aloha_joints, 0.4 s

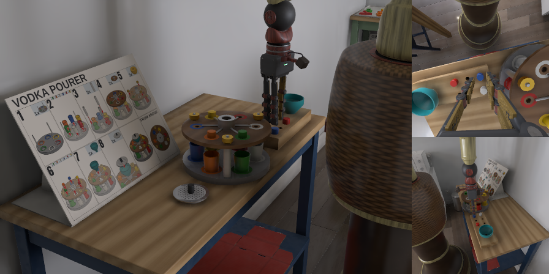R joints 23 35 24 124 0 -2 -3, 367 -142 912, -1 0 -100, 34 94 0, 30. Torso joints 412. Camera 37 1176 1448, 35 -84 -41, -93 -38 -1
[0.401, 0.614, 0.416, 2.157, -0.002, -0.036, -0.053, 0.23, 0.412]

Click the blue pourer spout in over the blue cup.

[0.402, 0.668, 0.438, 2.118, 0.000, -0.071, -0.055, 0.10, 0.412]
